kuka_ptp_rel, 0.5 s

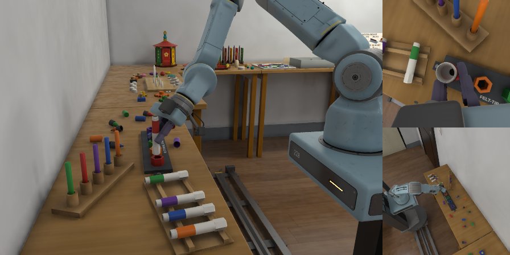R joints 54 49 41 127 -33 -18 -18, 546 -80 84, 61 37 -70, 51 -86 0, 17. Torso joints 493. Base. Camera 589 703 361, -15 -94 -30, -99 16 0

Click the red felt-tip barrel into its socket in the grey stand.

PTP_REL {A1 -0.30, A2 1.66, A3 -1.00, A4 -0.26, A5 -0.68, A6 -0.88, A7 -0.86}
GRIP(0.0)
